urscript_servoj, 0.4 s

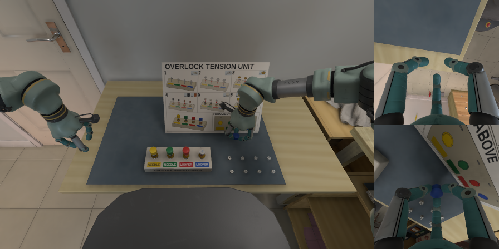R joints 90 34 -121 93 -111 70 -69, 512 -210 58, 0 0 -100, 32 -95 0, 22, tips 0 -19 146, 16 10 146, -16 9 146. L joints 100 64 -118 112 -117 83 -118, 430 359 138, 0 0 -100, -78 -62 0, 38, tips 0 27 146, 23 -13 147, -24 -14 147. Torso joints 388. Base. Head -1 52. Camera 102 0 656, 62 -1 -79, -1 -100 0
servoj([1.5766, 0.5921, -2.1080, 1.6149, -1.9331, 1.2137, -1.2017]) # right
rq_move(216) # right
set_thumb([0.000, -0.019, 0.146]) # right
set_index([0.016, 0.010, 0.146]) # right
set_middle([-0.016, 0.009, 0.146]) # right
servoj([1.7457, 1.1090, -2.0640, 1.9466, -2.0403, 1.4514, -2.0578]) # left
rq_move(187) # left
set_thumb([0.000, 0.027, 0.146]) # left
set_index([0.023, -0.013, 0.147]) # left
set_middle([-0.024, -0.014, 0.147]) # left
set_torso([0.388])
set_base([0.000, 0.000, 0.0000])
set_head([-0.0111, 0.9000])

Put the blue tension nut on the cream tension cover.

servoj([1.7407, 0.5433, -2.1463, 1.7736, -1.8626, 1.2546, -1.8252]) # right
rq_move(243) # right
set_thumb([0.000, -0.009, 0.142]) # right
set_index([0.004, 0.002, 0.139]) # right
set_middle([-0.004, 0.002, 0.140]) # right
servoj([1.7454, 1.1087, -2.0639, 1.9457, -2.0399, 1.4511, -2.0583]) # left
set_index([0.023, -0.014, 0.147]) # left
set_middle([-0.023, -0.014, 0.147]) # left
set_base([0.000, 0.000, 0.0002])
set_head([-0.0101, 0.8999])
